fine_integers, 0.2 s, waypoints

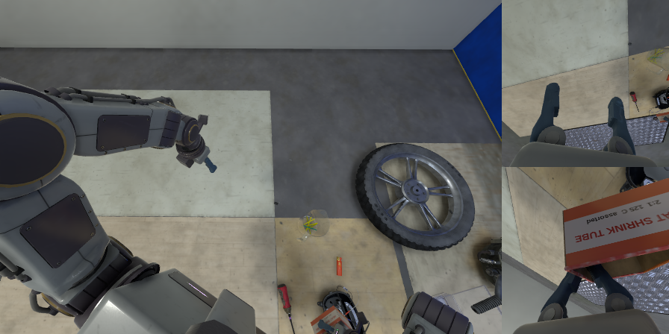R 100 -320 234, -14 47 -87, -17 -88 -45, 0. L 324 268 503, 0 0 -100, 0 -100 0, 72. Base. Camera 208 28 1026, 31 18 -93, 50 -86 0
10010,-31990,23374,-26459,1838,2430,42,32391,26844,50309,31413,4,-5,7200,0,0,0

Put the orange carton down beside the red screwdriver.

3021,-34397,20676,-27636,736,4802,43,32389,26866,50307,31416,3,-1,7200,1,1,0
